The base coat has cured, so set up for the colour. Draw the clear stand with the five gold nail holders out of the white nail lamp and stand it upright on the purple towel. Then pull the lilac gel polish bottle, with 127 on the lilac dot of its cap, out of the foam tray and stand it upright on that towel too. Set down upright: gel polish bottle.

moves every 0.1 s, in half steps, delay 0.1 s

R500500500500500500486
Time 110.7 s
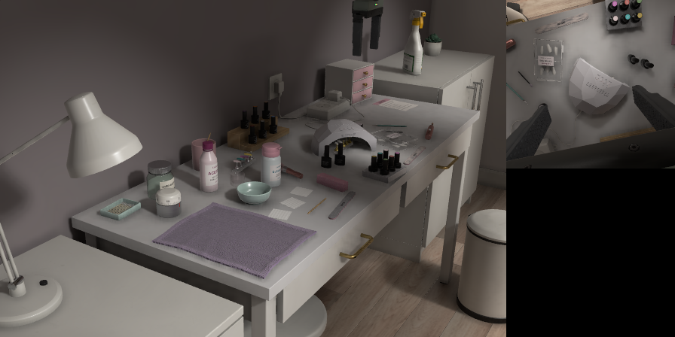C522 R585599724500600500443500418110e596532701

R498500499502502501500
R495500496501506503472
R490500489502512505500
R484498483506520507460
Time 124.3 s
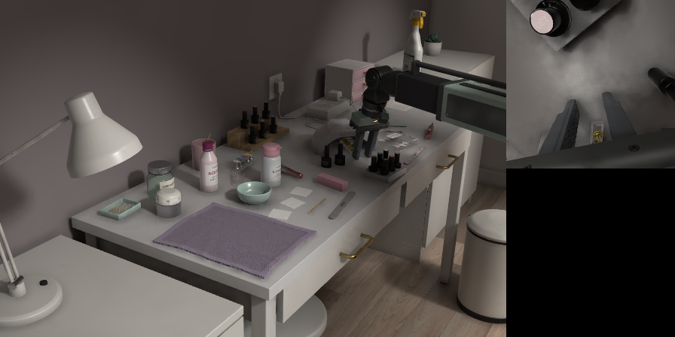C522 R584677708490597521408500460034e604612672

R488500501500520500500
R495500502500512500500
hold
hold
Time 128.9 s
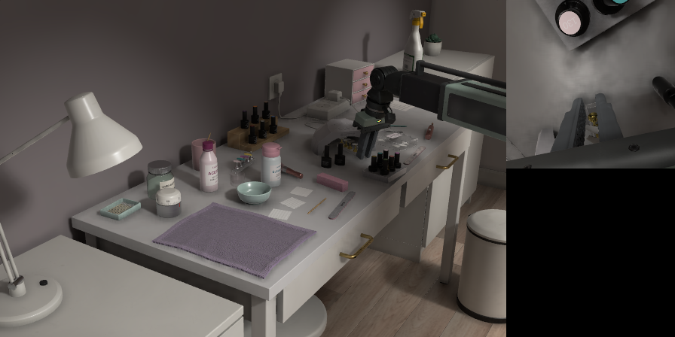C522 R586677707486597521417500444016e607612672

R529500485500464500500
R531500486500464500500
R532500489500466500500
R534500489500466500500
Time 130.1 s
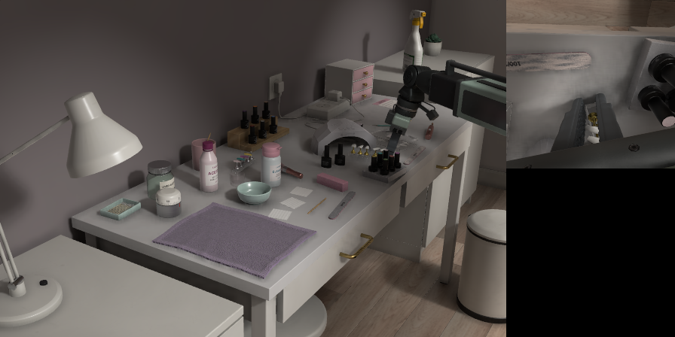C522 R603677702476597509466500406016e628612673

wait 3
R500490500e498490499
R500476500e498476499
R500460500e500464500
R500446500e504456497
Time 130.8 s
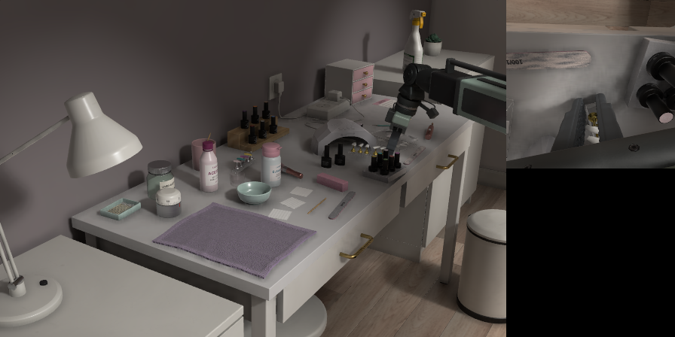C522 R603675702477597509466500406016e628610673

R500440500e506454496
R500442500e505454498
R500442500e503454499
R500444500e500454500
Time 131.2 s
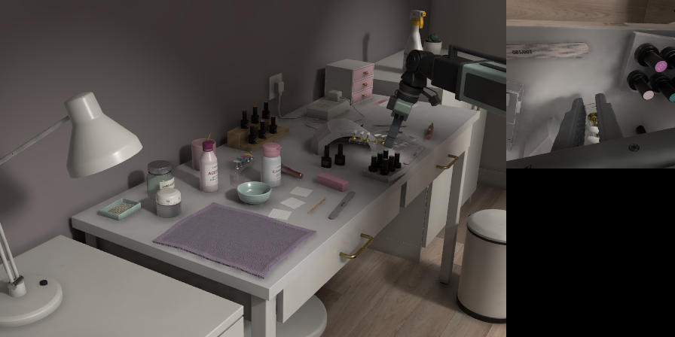C522 R603664702475596509466500406016e628600672

R500448500e497456501
R500460500e492458503
R500478500e495476502
hold
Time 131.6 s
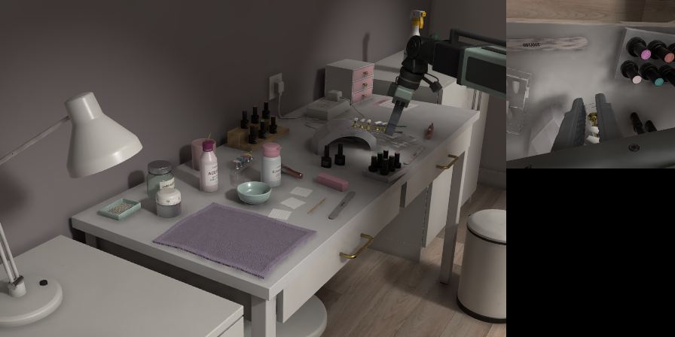C522 R603655702476597509466500406016e628590672

hold
hold
hold
R491500491500496500500
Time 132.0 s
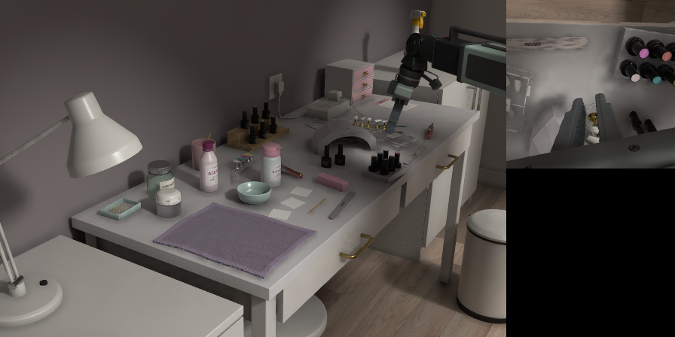C522 R603654702477597509466500406016e628589673

R479500479500492500500
R465500461500488500500
R453500449500482500500
R438500435500476500500
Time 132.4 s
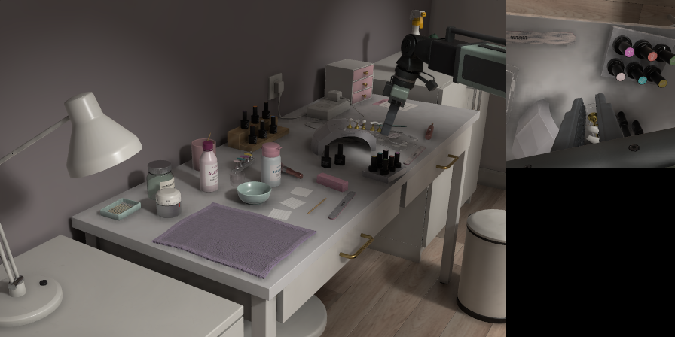C522 R597654696476597507473500404016e624589669

R429500427500472500500
R424500422499472502500
R422498421499472502500
R424498422497472501500
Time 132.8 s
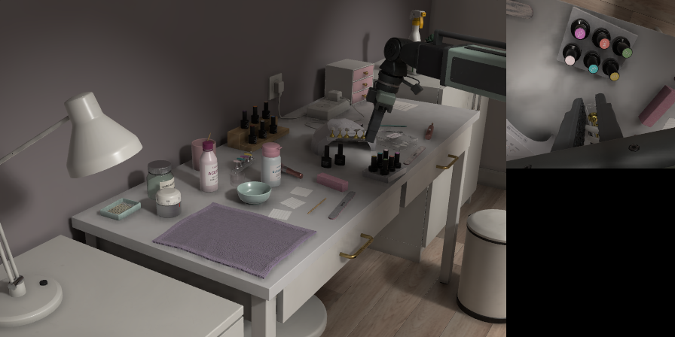C522 R582654680476597503492501400016e613589659

R425498420498472499500
R424500422500472500500
R425500420499470502500
R426500423499470502500
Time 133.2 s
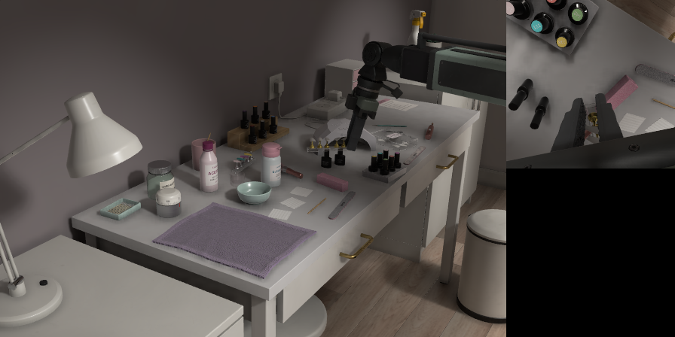C522 R566654664477597498513501401016e599589647

R424498422499472502500
R424498422500472500500
R426498423498472499500
R424500422497472501500
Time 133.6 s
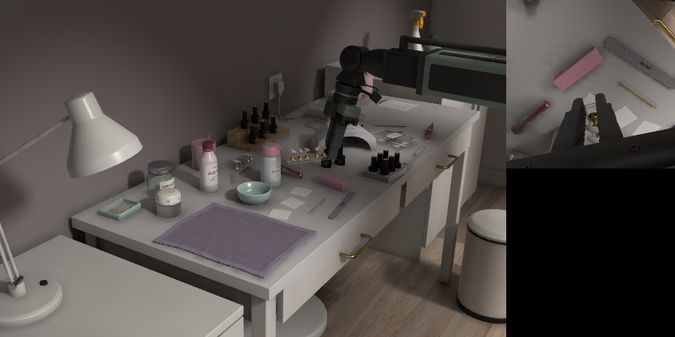C522 R550654647478597493534501406016e585589636

R424498422499472502500
R424498422499472502500
R424498422499472502500
R424500422499472502500
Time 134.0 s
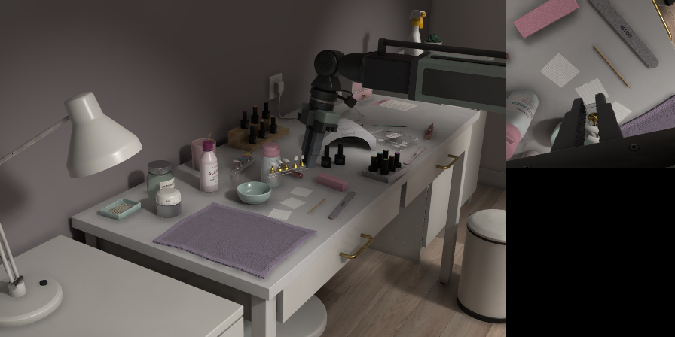C522 R533654630480597488553500415016e569589626

R426500423500472500500
R426500423500472500500
R424498422499472502500
R426498423497472501500
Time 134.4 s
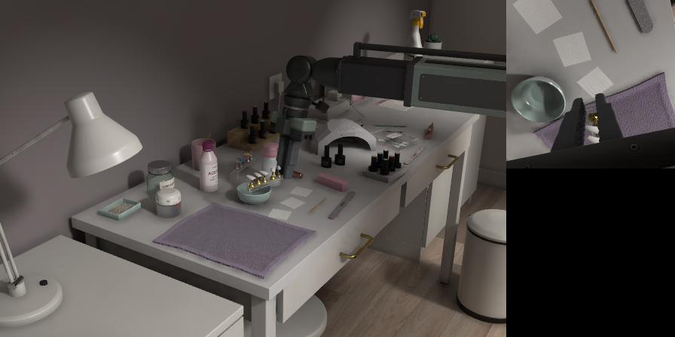C522 R517655614483597485569500428016e553589615

R427498426497472501500
R434498434500476500500
R445498443500480500500
R460498459499486502500
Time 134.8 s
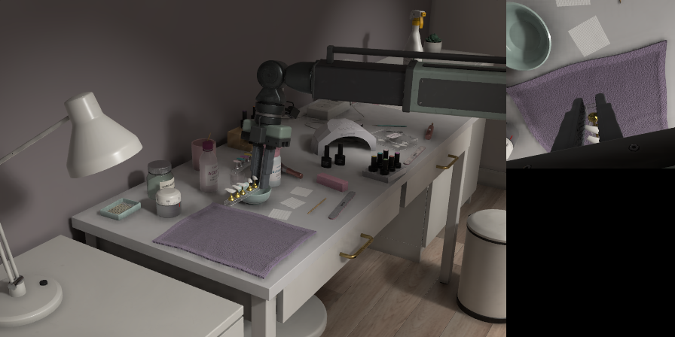C522 R502654599487597481582500442016e536589604

R473500472499490502500
R488500488
hold
R500500500
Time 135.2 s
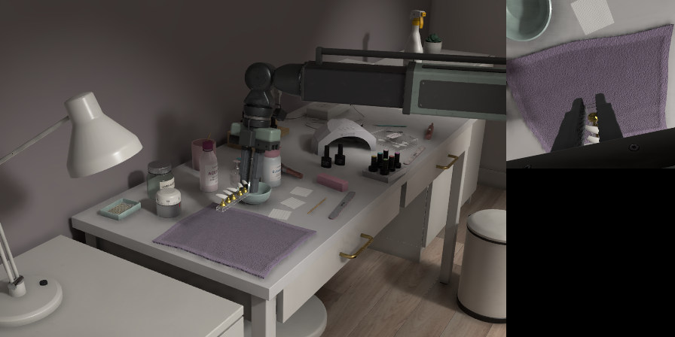C522 R497654594488597481585500448016e529589599

hold
R500502500
R500510500e499510502
R500524500e499524502
R500540500e498538499
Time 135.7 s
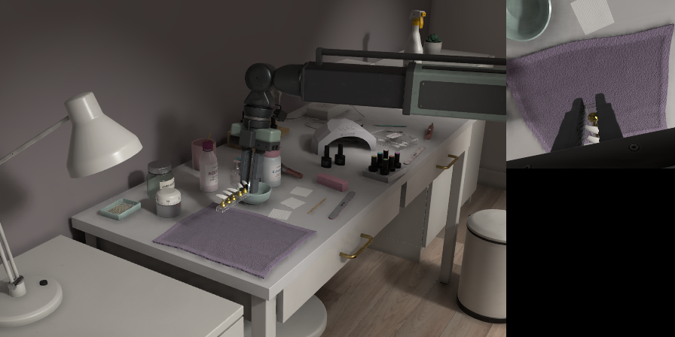C522 R497655594488597480585500447016e529590599

R500552500e497544496
R500560500e495546496
R500556500e496546498
R500556500e498544499
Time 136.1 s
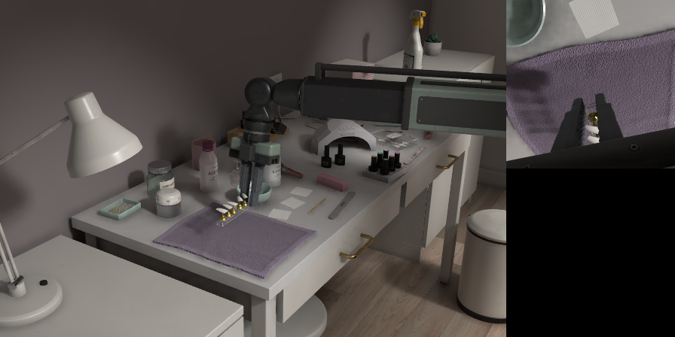C522 R497664594488598481585500447016e529599598

R500554500e500544500
R500546500e503544504
R500530500e502532505
hold
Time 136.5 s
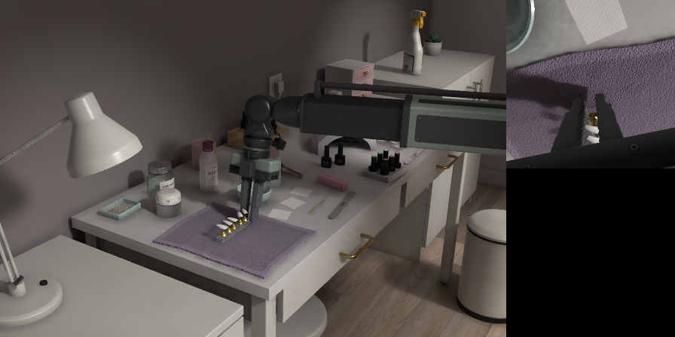C522 R497674594488597481585500447016e529609599

hold
hold
hold
R500500500500500500515
hold
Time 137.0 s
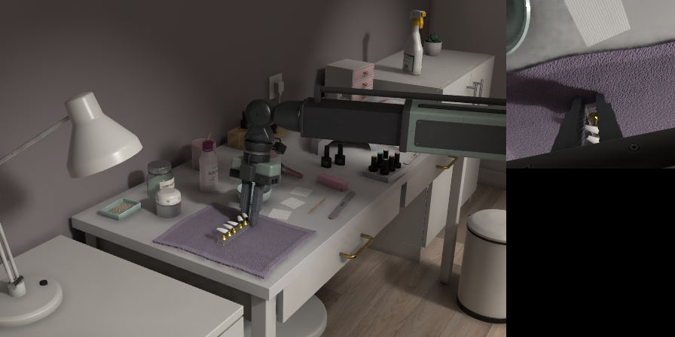C522 R497676594488597480585500447016e529610599

hold
hold
hold
hold
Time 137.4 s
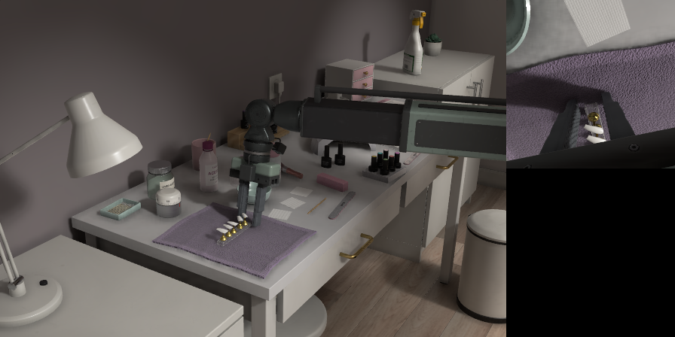C522 R497676594488597480585500447031e529610599

R511498510497500501500
R525496518494502504500
R544492534490504506500
R558490545487504509500
R571486556484506510500
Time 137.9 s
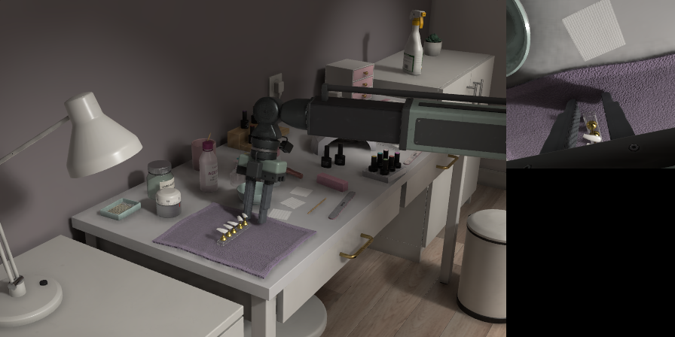C522 R502675598485596477584500446031e536610604

R576482560481506511500
R578478563481506511500
R578478563483506512500
R579476562483506512500
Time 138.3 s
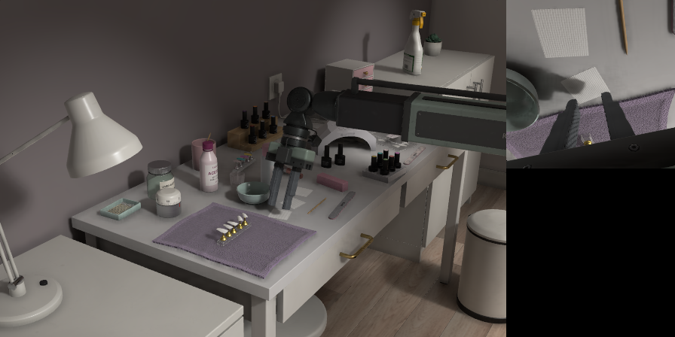C522 R518671610475591465582500443031e556611621

R579474562483506512497
R577474563483506512500
R577472561484506510496
R577470561483506512500
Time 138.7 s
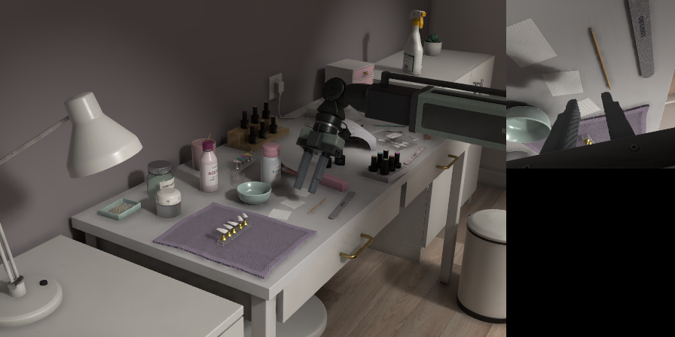C522 R535666623465583456579501439031e577611637

R577470561485506513500
R578472563486506511500
R578474563487506509500
R580478564489508508500
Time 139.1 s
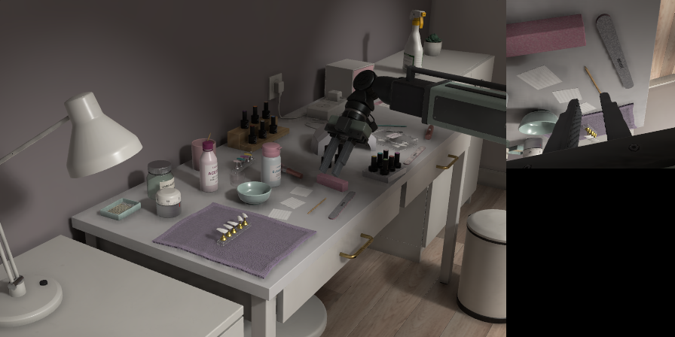C522 R552660636456574449576501435027e597610651

R580482564492508507497
R582488565494506504500
R582494565496506503500
R583500568498506499500
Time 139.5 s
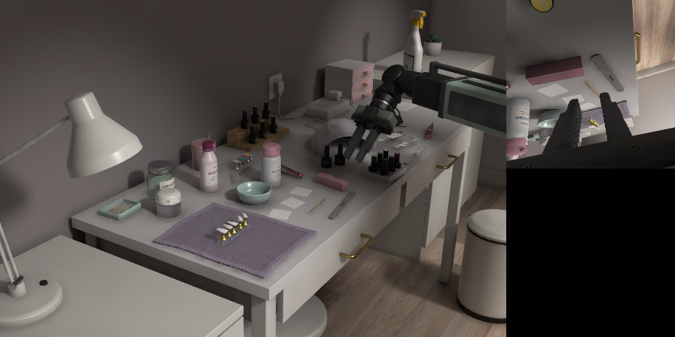C522 R569656650449568447572501431027e615610664

R583502568500506500500
R583502568500506500500
R582502565501506498500
R575504562501506498500
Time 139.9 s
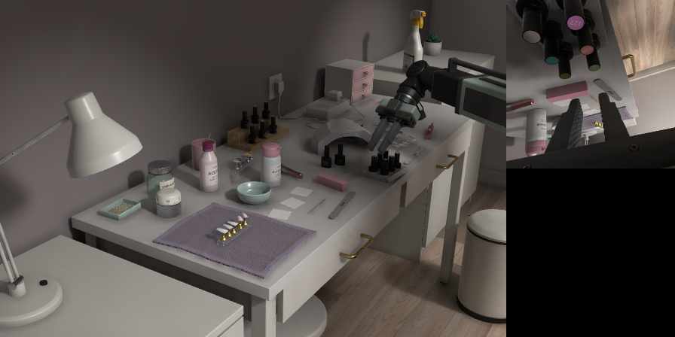C522 R587655664446567449569501427024e632610675

R567504554501506498500
R549502541
R531502528
R516502514
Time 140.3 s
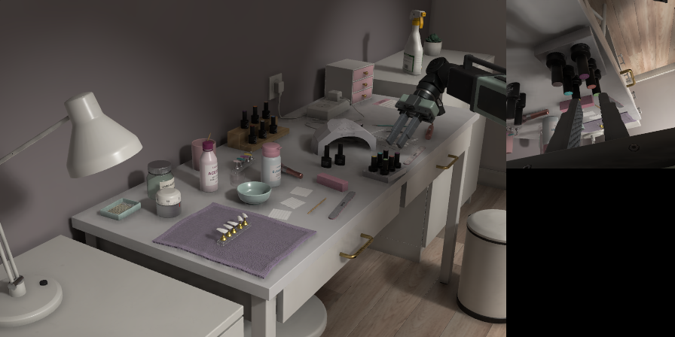C522 R601655676444567452566501425024e644610684

hold
R500500500500502500500
hold
hold
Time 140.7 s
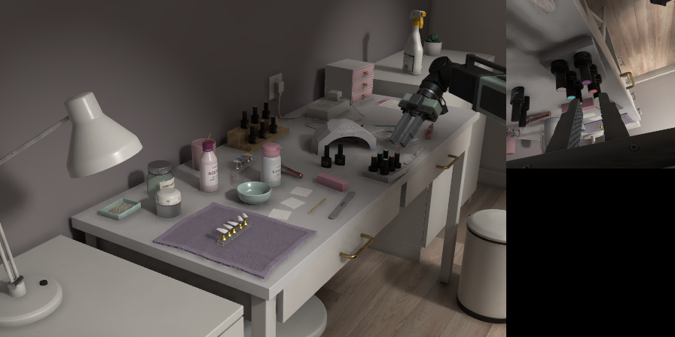C522 R603655678444567452565500424024e646610685

R500510500503500495500
R502520501506500492500
R502526501510500489500
R502528501513498486500
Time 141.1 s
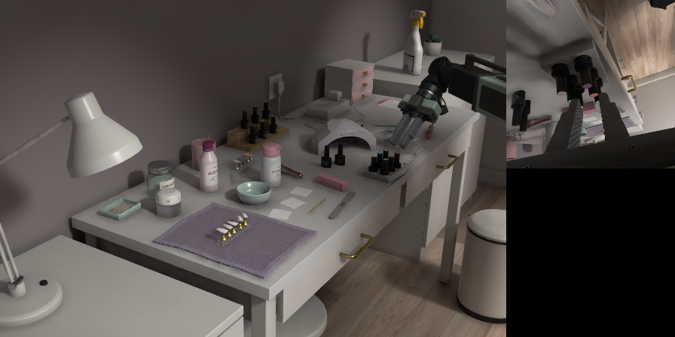C522 R603657678446570453565500424024e645611684

R500530500514500484500
R502528501511500485500
R502526501510500487500
R499522502510500489500
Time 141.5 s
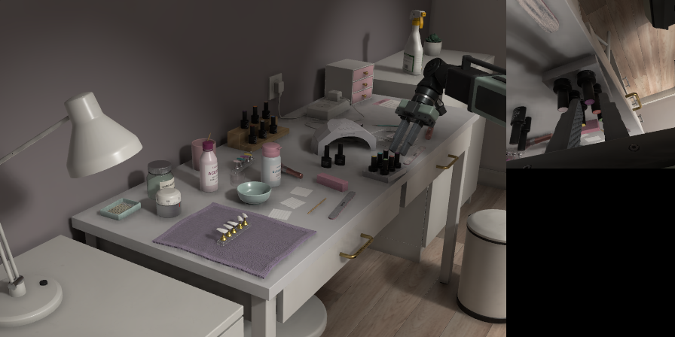C522 R604663678454579460565500424024e641610681

R500516500509500491500
R502510501505500494500
R500506500504500497500
hold
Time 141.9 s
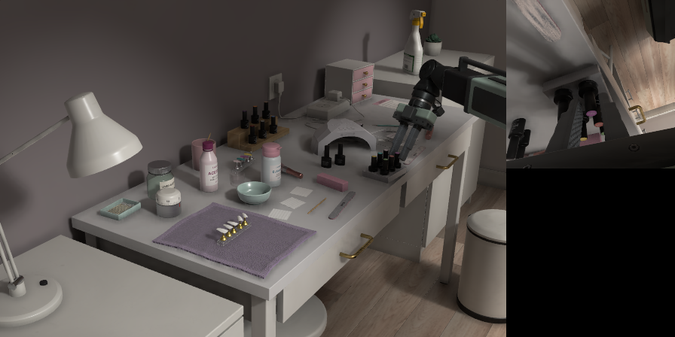C522 R604667678459584464566500424024e638611678

hold
R500500500500500500476
hold
hold
hold
